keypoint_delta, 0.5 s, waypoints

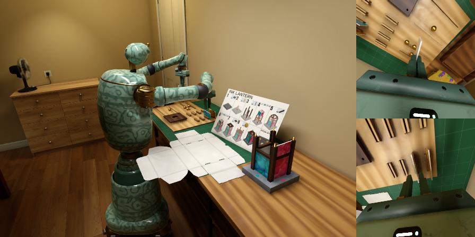R 179 559 1527, 0 100 -2, 91 1 42, 18. L 8 443 1752, -5 100 -3, -73 -1 68, 2. Base. Camera 660, -2 39 92, 100 6 0

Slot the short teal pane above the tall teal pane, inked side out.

R500505499501500502501499502 L463464575501500499484499497 B500500500
